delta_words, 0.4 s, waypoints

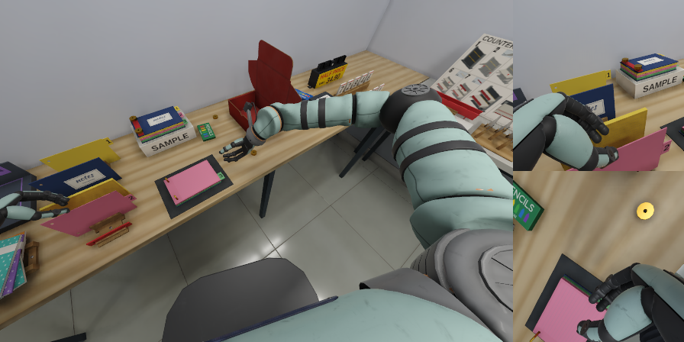R -90 444 370, -93 25 -27, 20 96 21, 23, tips 13 22 105, 18 57 105, 3 57 105. L -448 399 162, 50 79 34, 58 -2 -81, 16, tips 13 -25 105, 17 -54 105, 3 -54 105. Base. Camera 544, 3 82 57, 100 -4 0

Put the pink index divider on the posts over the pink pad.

R left 42 up 29 near 5 tipaway 14 ccw 7 tipleft 24 open 1t500500500i500500500m500501500 L right 0 open 1t500500500i500500500m500500500 B500500500
